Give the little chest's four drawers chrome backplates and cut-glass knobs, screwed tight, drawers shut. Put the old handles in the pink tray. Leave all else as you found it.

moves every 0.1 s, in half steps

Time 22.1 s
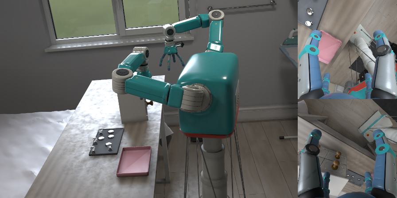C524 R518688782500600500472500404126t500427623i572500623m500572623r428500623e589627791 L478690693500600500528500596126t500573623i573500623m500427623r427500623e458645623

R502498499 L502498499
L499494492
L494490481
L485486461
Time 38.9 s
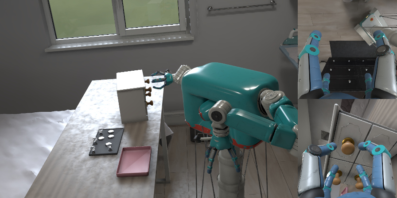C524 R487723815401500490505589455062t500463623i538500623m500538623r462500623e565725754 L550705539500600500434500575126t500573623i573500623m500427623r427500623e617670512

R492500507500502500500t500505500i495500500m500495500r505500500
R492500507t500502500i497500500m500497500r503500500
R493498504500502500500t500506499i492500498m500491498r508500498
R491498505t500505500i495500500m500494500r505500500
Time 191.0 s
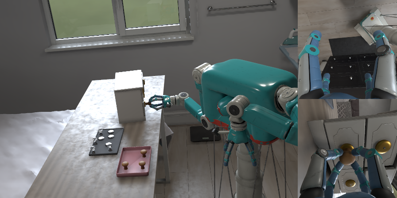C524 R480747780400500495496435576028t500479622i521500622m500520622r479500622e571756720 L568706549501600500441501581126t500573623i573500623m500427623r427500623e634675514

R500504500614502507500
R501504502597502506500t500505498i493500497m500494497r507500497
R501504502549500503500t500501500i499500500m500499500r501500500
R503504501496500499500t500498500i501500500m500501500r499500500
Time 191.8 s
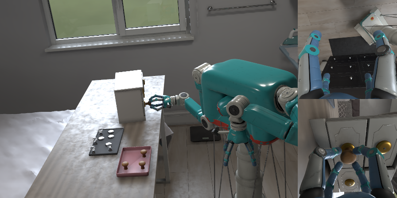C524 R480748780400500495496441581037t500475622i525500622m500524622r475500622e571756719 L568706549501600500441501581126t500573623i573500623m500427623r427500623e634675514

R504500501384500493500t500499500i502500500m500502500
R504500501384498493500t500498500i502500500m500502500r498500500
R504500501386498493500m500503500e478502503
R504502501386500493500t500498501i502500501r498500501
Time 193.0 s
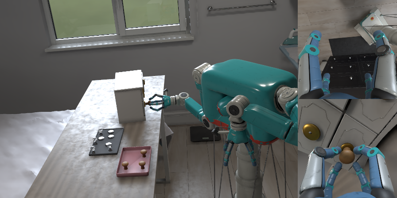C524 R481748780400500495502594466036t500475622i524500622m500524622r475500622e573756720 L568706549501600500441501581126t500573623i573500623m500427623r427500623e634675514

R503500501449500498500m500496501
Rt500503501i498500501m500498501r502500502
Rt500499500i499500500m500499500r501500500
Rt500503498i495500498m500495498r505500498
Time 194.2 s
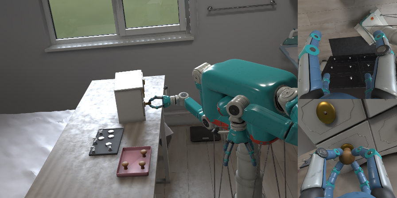C524 R480747780400500495498590544028t500478622i520500622m500520622r479500622e572755721 L568706549501600500441501581126t500573623i573500623m500427623r427500623e634675514

R504502499614502509500
R502502499614500507500 L504500499
R503502501614500507500
R503502501614500507500
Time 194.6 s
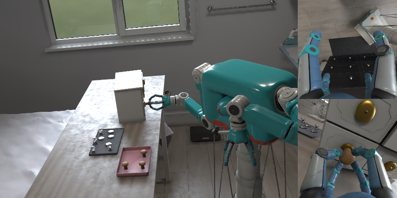C524 R480747780400500495495526596028t500478622i521500622m500520622r479500622e572756720 L568706549501600500441501581126t500573623i573500623m500427623r427500623e634675514

R502504499614502507500e472502499
R502504499616502507500
R503504501616500507500
R503504501614500507500
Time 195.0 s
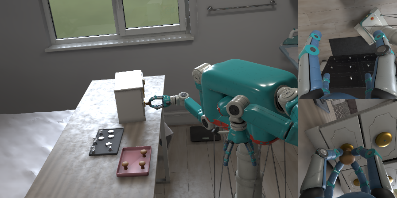C524 R480747780400500494495444583028t500479622i521500622m500520622r479500622e571756720 L568706549501600500441501581126t500573623i573500623m500427623r427500623e634675514

R501504502614502507500e472502499
R501504502614502507500
R501504502597500506500t500505498i492500497m500493497r507500497
R503504501551500502500t500501500i499500500m500499500r501500500
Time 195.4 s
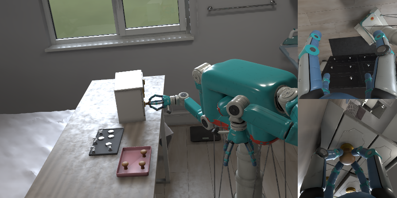C524 R480747780400500494499403523029t500479622i521500622m500521622r479500622e571756720 L568706549501600500441501581126t500573623i573500623m500427623r427500623e634675514

R503504501496502499500t500499500i501500500m500501500r499500500
R504504501438500497500t500497500i502500500m500502500r498500500
R507502502399500495500t500496500i503500500m500503500r496500500e479502499
R507502502386500493500
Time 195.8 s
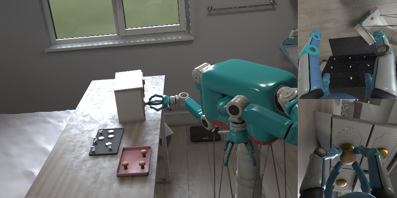C524 R480748780400500495497419558034t500476622i524500623m500524622r477500622e571756720 L568706549501600500441501581126t500573623i573500623m500427623r427500623e634675514

R506502500386500493500i502500500r498500500
R504500501386500493500t500499500i502500500m500502500r499500500
R504500501384500493500t500499500i502500500m500502500r499500500e477502501
R504500501384500493500t500498500i502500500m500502500r498500500
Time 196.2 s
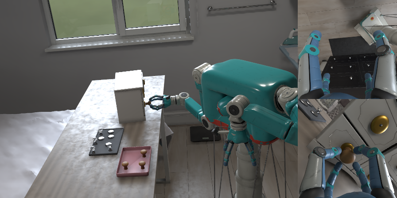C524 R481748780400500495495491599038t500474622i526500623m500526622r475500622e572756720 L568706549501600500441501581126t500573623i573500623m500427623r427500623e634675514

R502502499386500493500t500498501i502500500m500502501r498500501
R504502501387500495500r498500501
R504502501385500495500
R504502501384498493500m500501500e478502503
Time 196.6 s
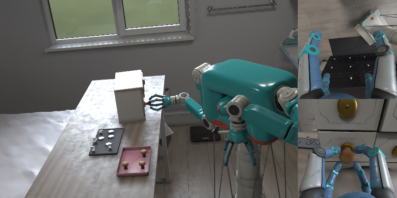C524 R481748780400500495497576565042t500472623i528500623m500528623r472500623e573756720 L568706549501600500441501581126t500573623i573500623m500427623r427500623e634675514

R504500499386498493500r499500500
R502500499386500493500
R504502501386500493500t500501500i499500500m500498500r501500500
R504502501384500493500t500505498i494500498m500493498r507500498e480500502
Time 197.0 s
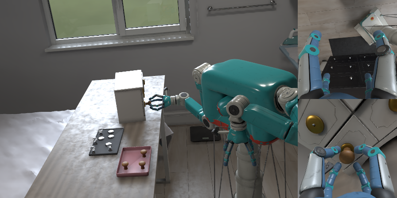C524 R481748780400500495501599486042t500473623i527500623m500527623r472500623e573756721 L568706549501600500441501581126t500573623i573500623m500427623r427500623e634675514

R504500501403500494500t500505500i496500500m500495500r505500500
R502500499449500498500t500505500i496500500m500495500r504500500
R502502499485500501500i498500501m500497501r503500501
Rt500503500i497500500r503500500
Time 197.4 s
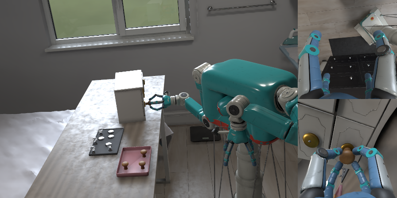C524 R480748780400500495502588453032t500477623i523500623m500522623r477500623e573755721 L568706549501600500441501581126t500573623i573500623m500427623r427500623e634675514

Rt500503499i497500499m500497499r503500499
Rt500506497i493500497m500492496r508500496
Rt500507497i491500497m500490496r509500496
Ri492500497m500492496
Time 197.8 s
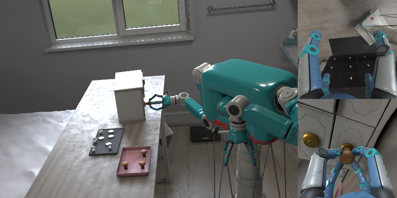C524 R480748780400500495502589454029t500478623i521500622m500520622r479500622e573755721 L568706549501600500441501581126t500573623i573500623m500427623r427500623e634675514

R504502501503500501500
R504502501539500502500i493500497
R504500501583500504500
R504500501607502507500
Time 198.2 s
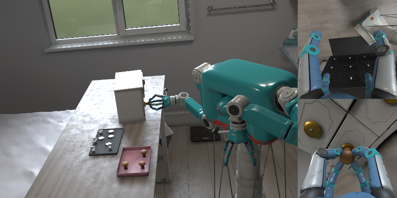C524 R480747780400500495500600492029t500478623i521500622m500521622r479500622e573755721 L568706549501600500441501581126t500573623i573500623m500427623r427500623e634675514

R504502501612502508500e472504499
R504502501614500507500t500508497i491500496m500490496r510500496
R503502501616500507500t500509496i489500495m500489495r512500495
R503502501614500507500m500488495
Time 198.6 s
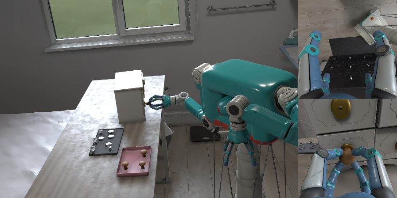C524 R480747780400500495497578562029t500479623i521500622m500520622r479500622e572756721 L568706549501600500441501581126t500573623i573500623m500427623r427500623e634675514

R503502501614500507500t500509496e472502499
R503502501614502507500
R502502499614502507500
R502504499614500507500
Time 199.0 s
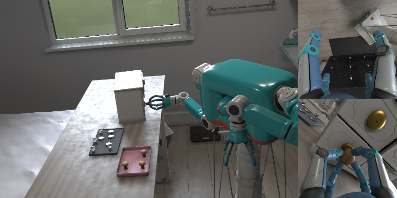C524 R480747780400500495495494600028t500479622i521500622m500520622r479500622e572756720 L568706549501600500441501581126t500573623i573500623m500427623r427500623e634675514

R503504501614500507500
R503504501614500507500e472502499
R502504499614502507500
R502504499614502507500
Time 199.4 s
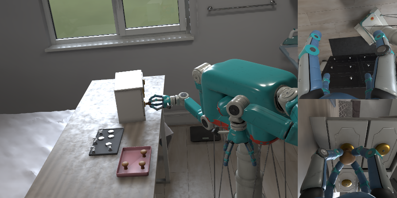C524 R480747780400500495497421561028t500479622i521500622m500521622r479500622e571756720 L568706549501600500441501581126t500573623i573500623m500427623r427500623e634675514

R503504501612500508500t500507497i490500496m500490496r510500496
R503504501575500505500t500503499i496500499m500496499r504500499
R503504501526500502500t500499500i501500500m500501500r499500500
R504504501466500498500t500498500i502500500m500502500r498500500
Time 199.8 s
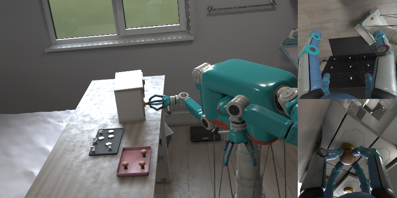C524 R480748780400500494499403525031t500478622i522500622m500522623r478500622e571756720 L568706549501600500441501581126t500573623i573500623m500427623r427500623e634675514

R506502500416500494500t500496500i503500500m500502500r497500500e479502499
R507502502390500492500t500496500i503500500m500503500r497500500
R507502502386500493500r497500500
R504500501387500495500t500498500i502500500m500503500r497500500
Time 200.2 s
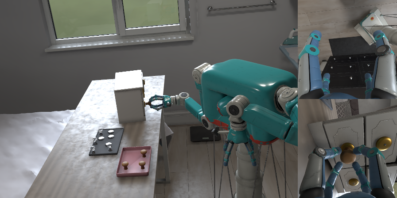C524 R481748780400500495496441581037t500474622i525500622m500525623r476500622e572756720 L568706549501600500441501581126t500573623i573500623m500427623r427500623e634675514

R504500499384500493500t500498500i502500500r497500500e477502501
R504500499384498493500t500498501i502500501m500502501r497500501
R504502501384500493500i502500501
R503502501386500493500
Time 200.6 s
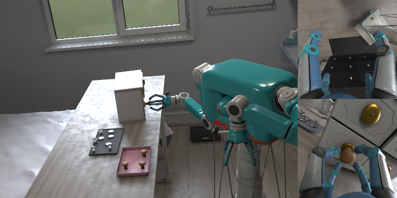C524 R481748780400500495495533594042t500472623i527500623m500527623r472500623e572756720 L568706549501600500441501581126t500573623i573500623m500427623r427500623e634675514

R504502501386500493500m500501500e478502503
R504500501386500493500
R504500499384500493500
R504502499384500493500
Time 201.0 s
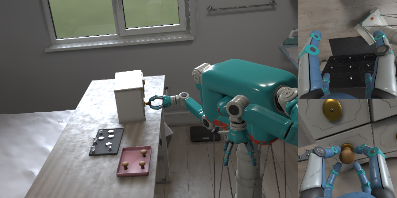C524 R481748780400500495498588547043t500472623i528500623m500528623r472500623e573756720 L568706549501600500441501581126t500573623i573500623m500427623r427500623e634675514

R504502501387500495500t500503500i498500500m500497500r503500500
R503500501387500495500t500504499i495500499m500494499r505500499e478502503
R503500501389498494500t500502500i498500500m500498500r502500500
R502500499425500495500t500505500i495500500m500495500r505500500
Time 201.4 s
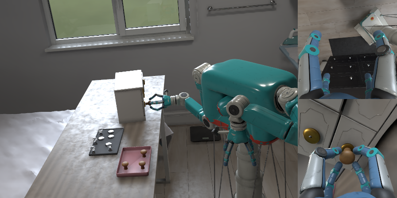C524 R481747780400500495502591459036t500475623i525500623m500525623r475500623e573755721 L568706549501600500441501581126t500573623i573500623m500427623r427500623e634675514

R503502501470500497500i496500500m500496500r504500500
Rt500503500i498500500m500498500r502500500
Rt500504498i495500498m500494498r506500498
Rt500507497i490500496m500489496r511500496
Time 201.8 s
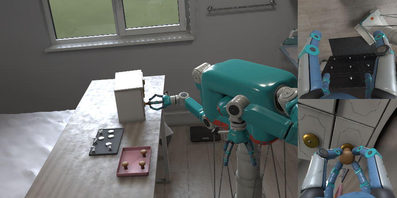C524 R480747780400500495503588453031t500478623i522500623m500522623r477500623e574755721 L568706549501600500441501581126t500573623i573500623m500427623r427500623e634675514

Rm500489495
R504502501504500501500m500490496r510500496
R504502501539500504500i492500497
R504502499582502507500
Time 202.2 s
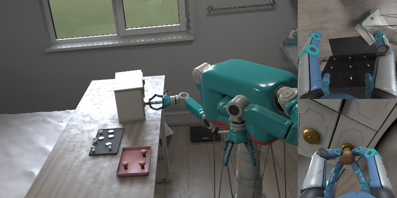C524 R480747780400500494501596472029t500479623i521500622m500521623r478500623e573755721 L568706549501600500441501581126t500573623i573500623m500427623r427500623e634675514

R504502499607502507500e471504495
R504502499613500505500
R504502501614500507500t500508497i490500496m500489495r511500495
R504502501614500507500t500509496i488500495m500487494r513500494
